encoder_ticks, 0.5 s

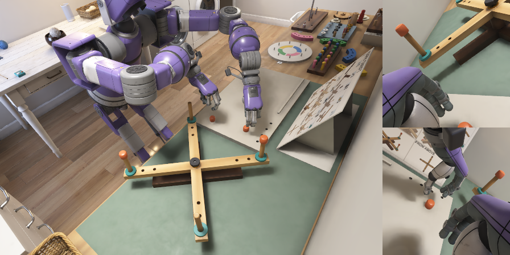R joints 125 8 -101 120 56 -97 119, 419 68 117, 0 0 -100, 99 -11 0, 39, tips 15 20 124, 24 73 126, 6 74 125, -10 40 66. L joints 114 45 -95 94 85 -45 0, 576 106 79, 0 0 -100, -64 76 0, 38, tips 15 -20 125, 23 -74 125, 7 -73 126, -10 -40 66. Torso joints 385. Base. Camera 876 -542 736, -49 52 -70, 79 61 -10
3468,2144,899,3412,2690,949,3398,39,15,20,124,24,73,126,6,74,125,-10,40,66,3344,2560,971,3118,3018,1540,2044,38,15,-20,125,23,-74,125,7,-73,126,-10,-40,66,385,0,0,2048

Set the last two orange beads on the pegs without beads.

3424,2114,855,3378,2653,949,3453,38,15,20,125,24,74,126,6,74,125,-10,40,66,3340,2559,970,3116,3017,1543,2043,38,15,-20,125,23,-73,125,6,-74,126,-10,-40,66,387,0,0,2048
